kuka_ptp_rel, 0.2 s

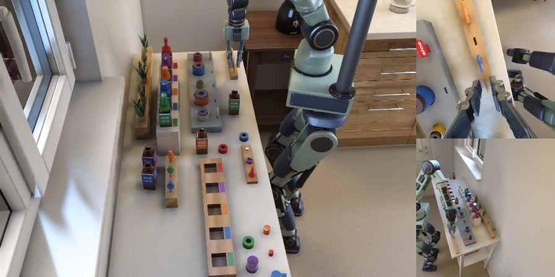R joints -21 27 -46 135 38 31 17, 340 -116 74, 0 0 -100, -96 -29 0, 20. Torso joints 404. Base. Camera 106 1361 1067, 16 -70 -69, -97 -23 0

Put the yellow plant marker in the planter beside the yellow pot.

PTP_REL {A1 1.36, A2 0.94, A3 1.51, A4 -0.01, A5 1.50, A6 -0.87, A7 -1.31}
